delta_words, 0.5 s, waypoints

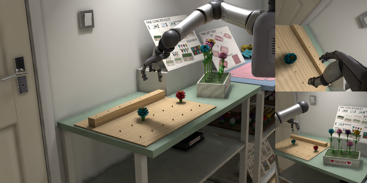R 47 367 1488, 7 99 11, -83 0 56, 61, tips 13 2 104, 20 76 106, 5 76 106, -8 34 55. Base. Camera 1311, -1 27 96, 100 5 0

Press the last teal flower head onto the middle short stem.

R left 60 down 79 near 59 cw 1 close 1t500500500i500500500m500500500r500500500 B500500500
